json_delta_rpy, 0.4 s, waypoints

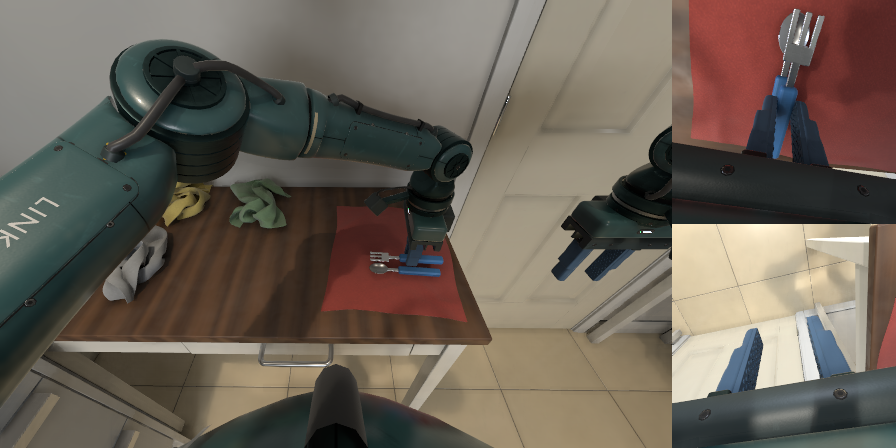R 370 -376 949, -1 0 -100, 0 100 0, 43. L 448 -143 899, 1 0 -100, 100 -9 1, 15. Base. Head 0 42. Camera 113 0 1278, 74 0 -67, 0 -100 0

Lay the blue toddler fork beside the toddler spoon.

{"right": {"position": {"x": -0.3, "y": 0.3, "z": 0.5}}, "left": {"position": {"x": -4.0, "y": 0.0, "z": -10.0}, "grip": 0.10}, "base": {"forward": 0.1, "left": 0.2, "turn_left": 0.0}, "head": {"pan": 0.0, "tilt": 0.4}}
